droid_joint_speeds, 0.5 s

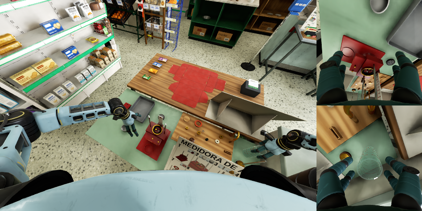R joints 75 92 -131 76 -69 37 -148, 235 -621 122, 0 0 -100, 51 -86 0, 71, tips 19 -44 131, 19 44 131, -19 44 131, -19 -44 131. L joints 61 49 -96 104 -108 56 53, 397 137 160, -2 -25 -97, 100 -6 0, 112, tips 19 66 131, 19 -66 131, -19 -66 131, -19 66 131. Torso joints 874. Base. Camera 123 -3 801, 55 -1 -84, -2 -100 0

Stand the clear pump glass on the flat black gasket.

[0.00, 0.00, 0.00, 0.00, 0.00, 0.00, 0.00, 0.70, 0.000, 0.037, 0.001, 0.000, -0.040, 0.001, 0.000, -0.040, 0.001, 0.000, 0.041, 0.000, 0.00, 0.00, 0.00, 0.00, 0.00, 0.00, 0.00, 0.00, 0.000, 0.000, 0.000, 0.000, 0.000, 0.000, 0.000, 0.000, 0.000, 0.000, 0.000, 0.000, 0.000, 0.000, 0.000, 0.000]
